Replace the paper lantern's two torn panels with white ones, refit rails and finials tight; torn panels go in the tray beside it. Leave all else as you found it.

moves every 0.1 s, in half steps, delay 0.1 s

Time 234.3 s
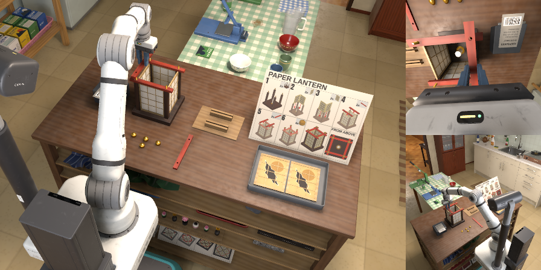C550 R455765566500600500406500535017e448679476

R497512501
R497512501
R500512500
R500512500
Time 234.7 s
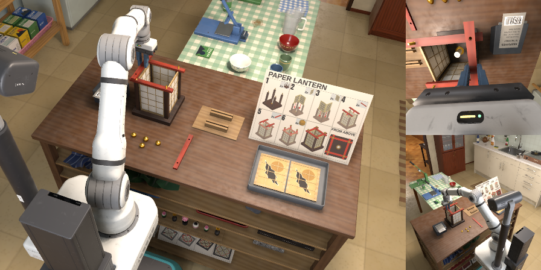C550 R455768566500600500406500535017e448680477

R500512500
R500512500
R500512500
R501512498
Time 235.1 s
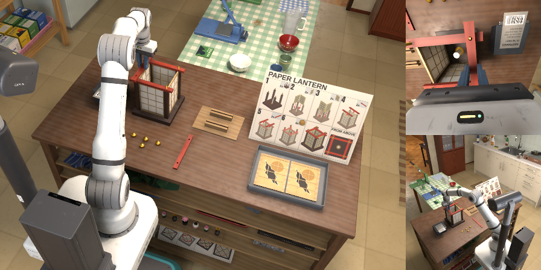C550 R455770566500600500406500535017e448681477

R500510500
R500506500
hold
hold
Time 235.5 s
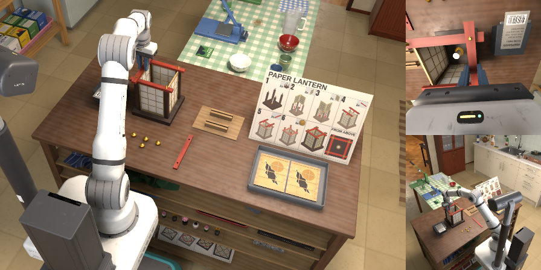C550 R455772566500600500406500535017e448681478

R500500500
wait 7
R500500500500500500523
hold
hold
hold
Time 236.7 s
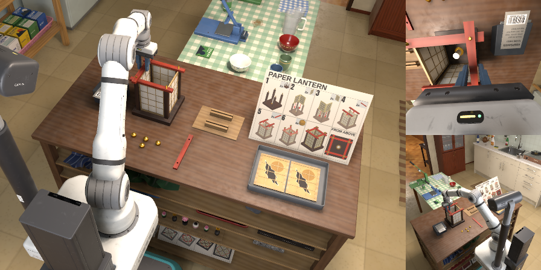C550 R455772566500600500406500535028e448681478

hold
hold
R500494500
R500480500
R502462497
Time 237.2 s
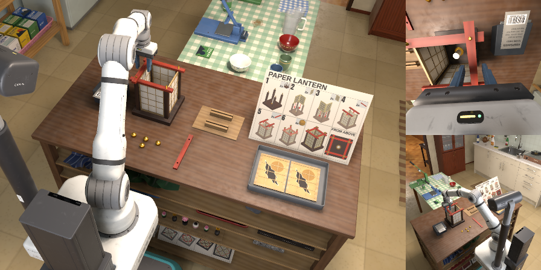C550 R455772566500600500406500535040e448681478

R509444482
R522438462
R543450430
R562472404
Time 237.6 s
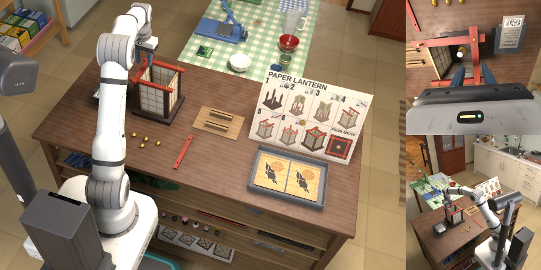C550 R457762563500600500406500535040e448677473

R572494389
R571510386
R569528385
R570538388
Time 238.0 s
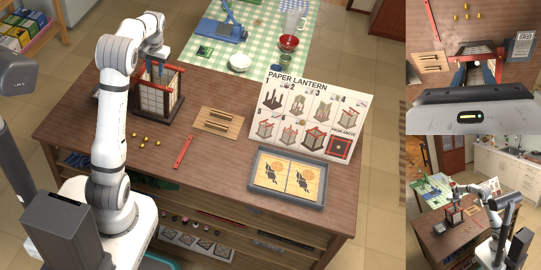C550 R470759542499600501406499535040e452667456

R568548391
R566556395
R562568400
R561576406
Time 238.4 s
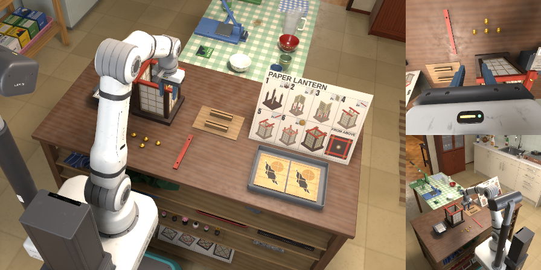C550 R484769520499600501406499535040e456662445

R556590414
R547600425498500499500
R536606442
R524604461
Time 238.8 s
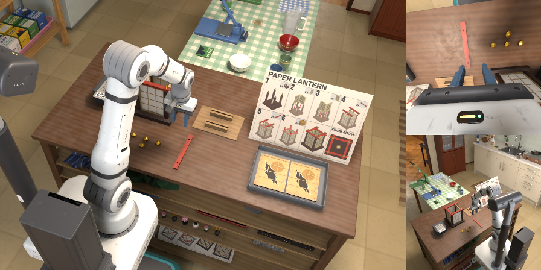C550 R495786503499600500406499535040e462663444

R513588480
R504566493
R500542500
R500524500
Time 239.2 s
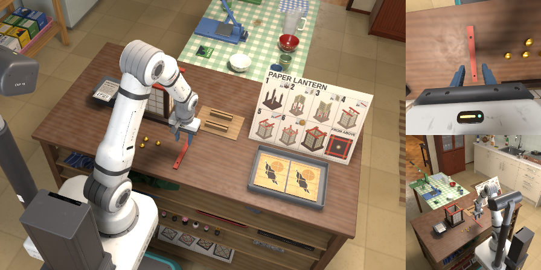C550 R499805497499600500406499535040e470668453

hold
R500502500
hold
hold
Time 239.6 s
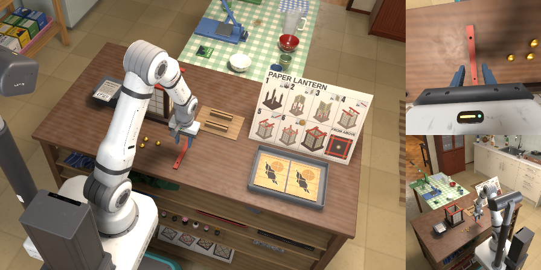C550 R499808497500600500406500535040e471670455

R500502500
R500516500
R502536501
R503550502
R502554501
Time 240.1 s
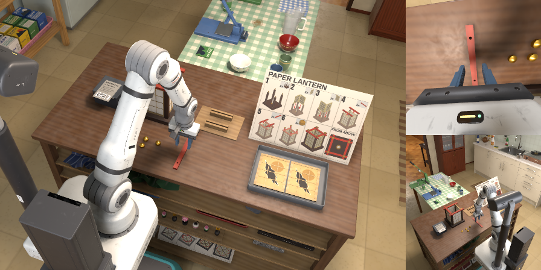C550 R499811497500600500406500535040e473672457

R500542500
R500526500
hold
hold
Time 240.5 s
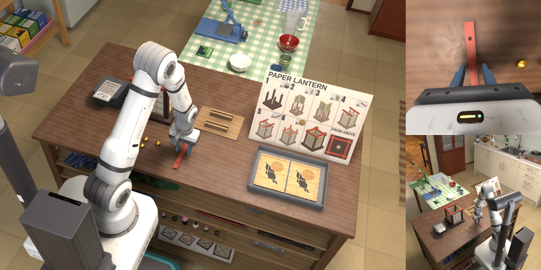C550 R499820498499600500406500535040e477677463

hold
R500500500500500500460
hold
hold
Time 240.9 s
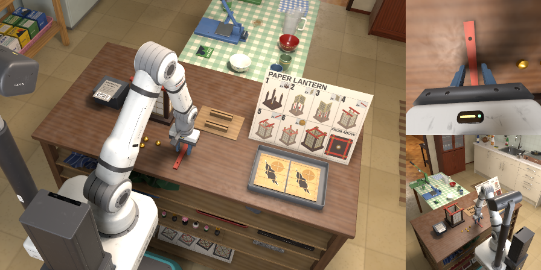C550 R499820498500600500406500535033e477677463

hold
hold
hold
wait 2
R500480500
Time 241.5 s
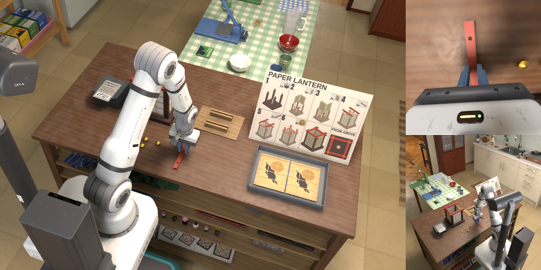C550 R499820498500600500406500535017e477677463

R500458500
R497426505
R496404514
R493386534
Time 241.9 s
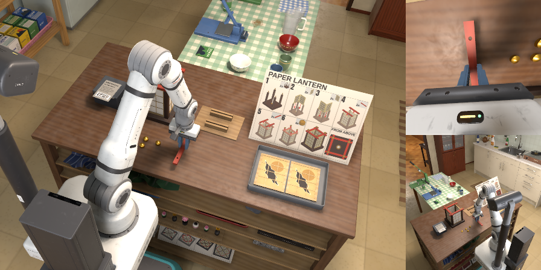C550 R499810498500600500406500535017e473673458

R488382549
R484384568
R482388578
R478396588
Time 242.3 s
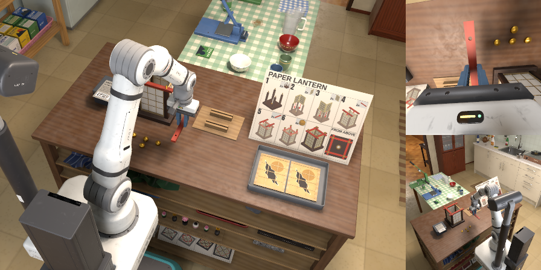C550 R496786509500600500406500535017e464665448

R477402597
R475412605
R473418611
R473430615
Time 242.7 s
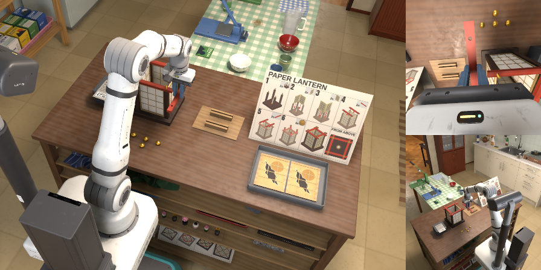C550 R492767529500600500406500535017e460665451

R473442615
R477470601
R483496581
R488524549
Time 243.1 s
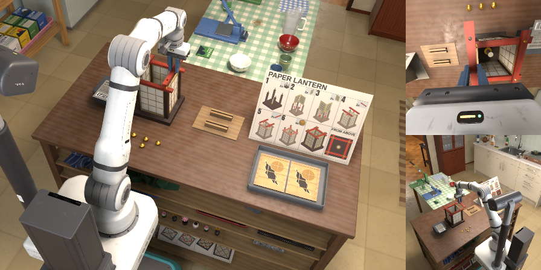C550 R486757550500600499406500535017e459671463

R495540523
R499538506
R500526500
R500512500
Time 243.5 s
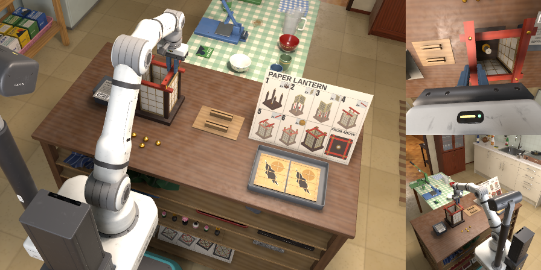C550 R485764555500600500406500535017e460676469

hold
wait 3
R501502498
R503506499
R502510501
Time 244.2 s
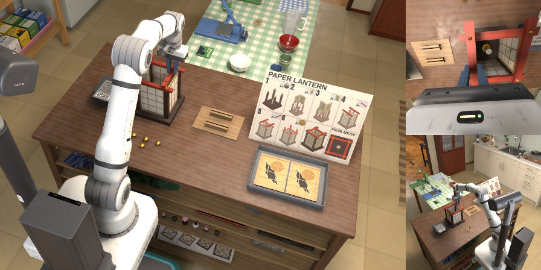C550 R485765555500600500406500535017e460676470

R502512501
R500512500
R500512500
R500510500
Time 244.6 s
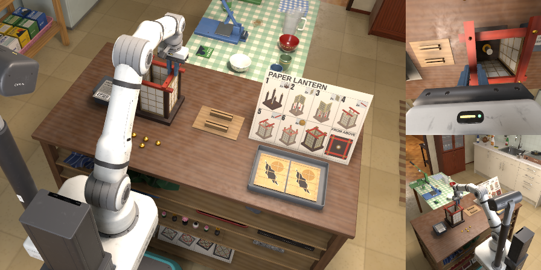C550 R486767555500600500406500535017e460677470

R500512500
R500512500
R500512500
R498510499
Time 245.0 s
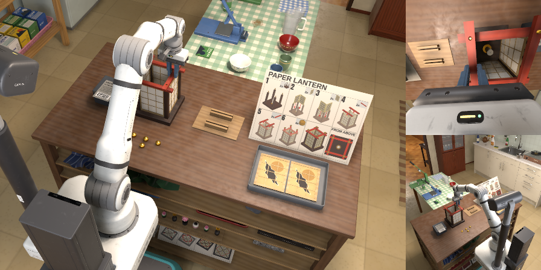C550 R486770555500600500406500535017e460677471

R499510497
hold
R500504500
R500502500
